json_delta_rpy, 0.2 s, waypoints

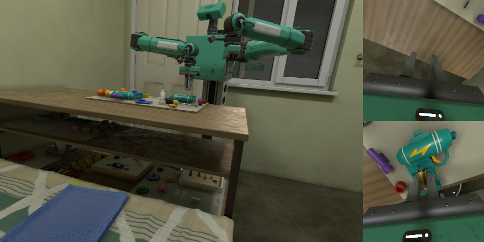R 449 64 850, 1 0 -100, 4 -100 0, 13. L 599 340 931, -1 0 -100, -87 -50 1, 30. Camera 1447 623 921, -84 -49 -23, -52 85 8

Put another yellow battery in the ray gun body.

{"right": {"position": {"x": -23.3, "y": 15.4, "z": -17.7}, "rotation": {"roll": -0.1, "pitch": 0.3, "yaw": 10.8}, "grip": 0.09}, "left": {"position": {"x": 0.2, "y": -0.2, "z": -0.7}}}
